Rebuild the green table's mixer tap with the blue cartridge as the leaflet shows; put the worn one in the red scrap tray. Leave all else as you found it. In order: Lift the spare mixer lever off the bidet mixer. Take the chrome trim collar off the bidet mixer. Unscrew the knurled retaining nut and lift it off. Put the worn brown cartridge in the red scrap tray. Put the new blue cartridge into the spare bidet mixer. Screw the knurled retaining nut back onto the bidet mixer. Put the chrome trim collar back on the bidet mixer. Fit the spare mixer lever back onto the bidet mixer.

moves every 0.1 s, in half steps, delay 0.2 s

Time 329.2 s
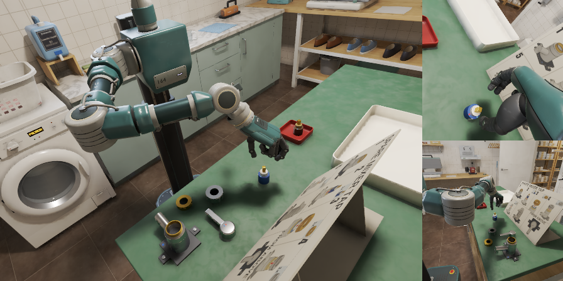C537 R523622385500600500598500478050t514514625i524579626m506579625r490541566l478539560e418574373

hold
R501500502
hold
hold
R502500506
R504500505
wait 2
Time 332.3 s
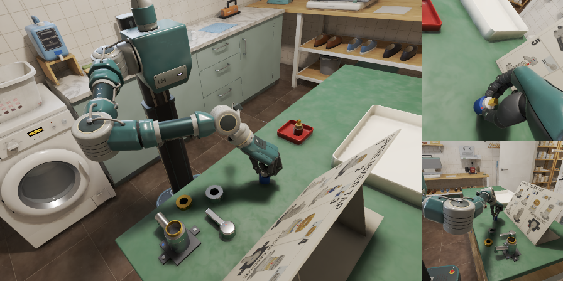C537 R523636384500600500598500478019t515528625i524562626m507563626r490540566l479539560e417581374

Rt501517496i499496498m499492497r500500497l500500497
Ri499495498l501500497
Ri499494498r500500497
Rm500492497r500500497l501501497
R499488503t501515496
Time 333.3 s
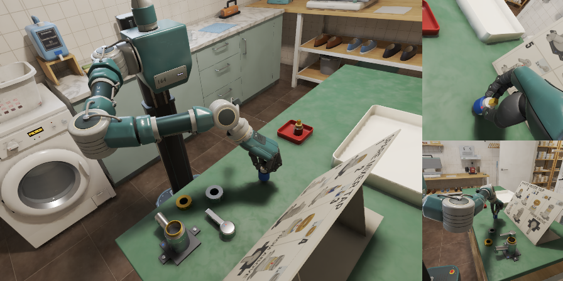C537 R521627383500600500597500476016t516531624i523561625m506562626r490540559l479540554e414576373

R425452445501538502500m500490496
R419462440500542500500t501519494i499492497m500489496r499501499
R419470438501542502500r499501499l500501499
R418476436501542504500
R418480436502544506500m499489495r500501499
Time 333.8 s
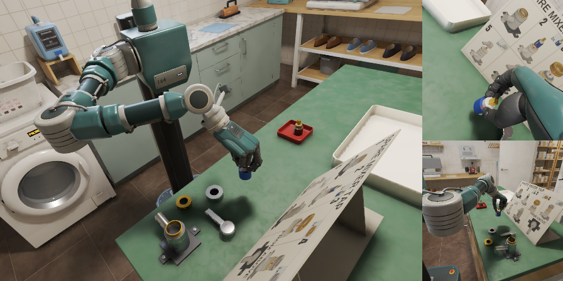C537 R502613368501600501584500446016t515531624i524561625m507562626r490542557l479541552e396569372

R416480437504546507500
R419478438504538507500
R422476437504520507500
R424478436506506506500
R424484436506502504500
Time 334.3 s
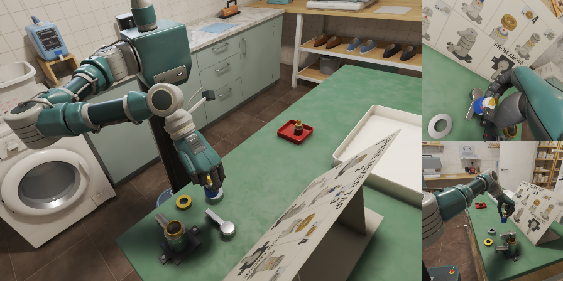C537 R479608350497600505558506419016t515531624i524561625m506562626r490543556l478542551e382566374

R433502444506500504500
R448524456506500506500
R468536473506500504500
R486536490
R496526499
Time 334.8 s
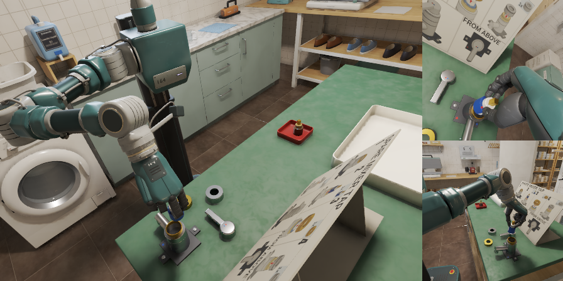C537 R462609335492599511556514418016t515531624i524561625m506562626r490543556l478542551e373567377

R499510503498500501500
hold
hold
hold
R500502506499498503500
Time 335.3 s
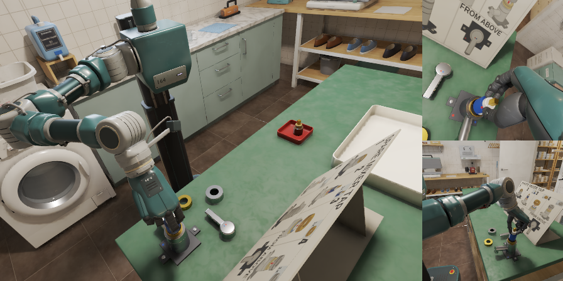C537 R460614334492599511556514418016t515531624i524561625m506562626r490543556l478542551e372568378

R499504511499496503500
R499506509
R499508504
R503506501
R504504499
R502502499498500501500
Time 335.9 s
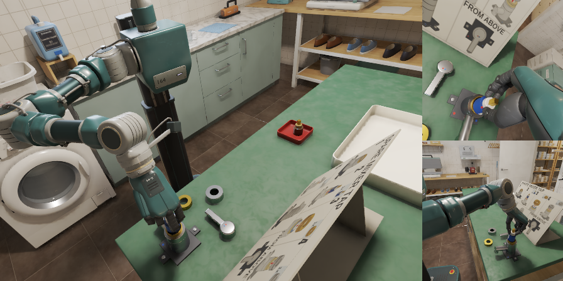C537 R460615335491599511557514419016t515531624i524561625m506562626r490543556l478542551e372569378

R501502502496500499500
R499504504492500496500
R498506507491500492500
R497506509489500493500
R495506510489500493500e478498509
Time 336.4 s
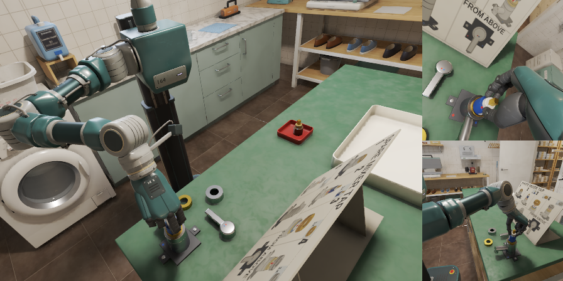C537 R460617334493599507558510419016t515531624i524561625m506562626r490543556l478542551e370570379

R497508511492500494500
R498506507494500496500
R500508506
R499510504
R501510504t500519494
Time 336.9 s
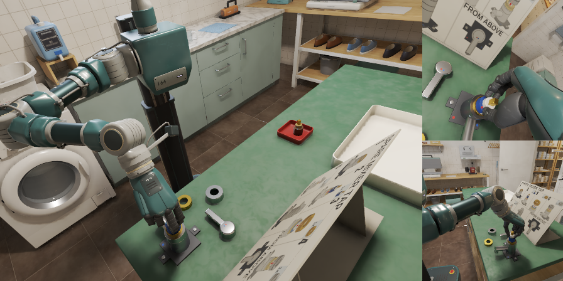C537 R459619336498600500558501419016t515531624i524561625m506562626r490543556l478542551e366570380

R501510502
R499510503
R499510504
R501508504
R501510504
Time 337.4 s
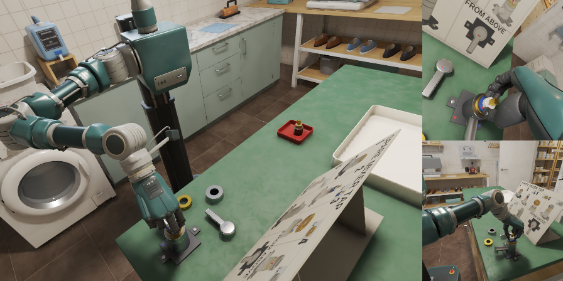C537 R459622336498600500558501419015t515531624i524561625m506562626r490543556l478542551e366571380

R501510504
R499510504500500500500
hold
hold
R501508504t500510497i499497499m500494498
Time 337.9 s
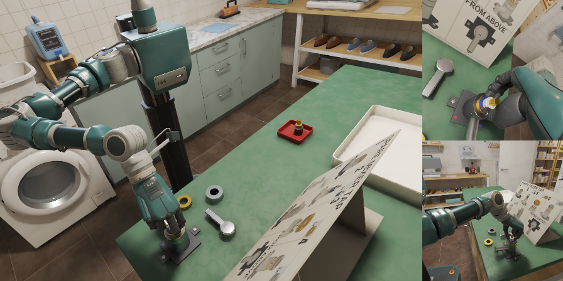C537 R459623336499600499558500419015t515531624i524560625m506562625r490543556l478542551e366571380

R501506504t500501500i500499500m500499500
Rt500499500i500501500m500501500
R499506504t500499500i500502500m500502500
R499506504t500499500i500503500m500503500
R499502504t500498500i500503500m500504501
R499482504t500492499i500509500m500511501r500500503l500499503
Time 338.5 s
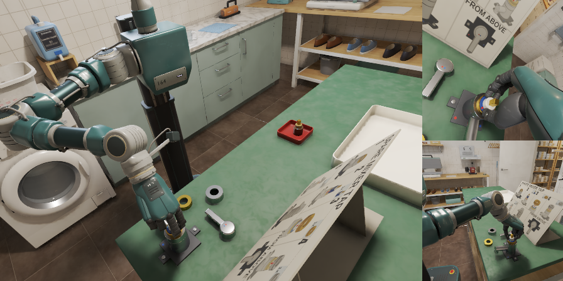C537 R460623335498600499558500419019t515528625i524562625m506563625r490543556l478542551e366571380

R499460504t500487500i500514501m500518501r500499504
R501436510t500484500i500518501m500519500r500498507l501498506
R503428522t500483500i500519501m500517500l500499503
R503458554t501486500i500515500m500512500r500500504l500500503
R503494581499500498500r500500502l500500502
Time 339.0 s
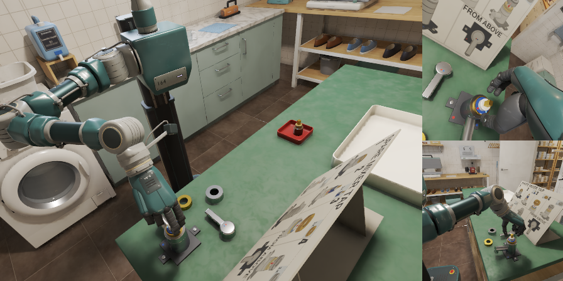C537 R459613337498600499558500419051t514514625i524579626m506582625r490541561l479540555e365568381

R503514594r500500502
R502524594502500499500t500498500
R504534589r500500502l500500501
R505544578
R504554551
